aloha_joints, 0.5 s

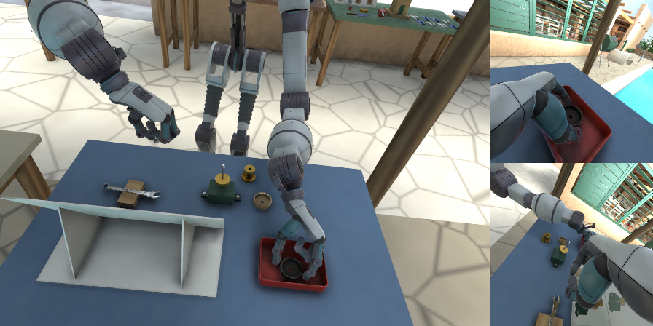R joints 99 34 -84 86 106 -60 -45, 743 -7 201, 1 1 -100, 1 100 1, 0, tips 23 43 134, 27 70 136, 9 55 84. L joints 41 15 -2 82 -18 -56 100, 888 414 23, 70 -17 -69, -23 -97 0, 40, tips 21 -16 153, 21 -99 155, 9 -55 80. Torso joints 504. Camera 1274 306 716, -71 -10 -69, -23 97 10
[0.722, 0.259, -0.040, 1.424, -0.313, -0.982, 1.743, 0.34, 0.021, -0.016, 0.153, 0.021, -0.099, 0.155, 0.009, -0.055, 0.080, 1.720, 0.593, -1.471, 1.502, 1.845, -1.046, -0.784, 0.00, 0.023, 0.043, 0.134, 0.027, 0.070, 0.136, 0.009, 0.055, 0.084, 0.504]

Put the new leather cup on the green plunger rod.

[0.713, 0.296, -0.039, 1.547, -0.223, -1.068, 1.664, 0.36, 0.021, -0.013, 0.153, 0.021, -0.103, 0.155, 0.009, -0.054, 0.090, 1.718, 0.592, -1.472, 1.502, 1.845, -1.045, -0.784, 0.00, 0.024, 0.046, 0.132, 0.027, 0.067, 0.135, 0.009, 0.055, 0.085, 0.505]
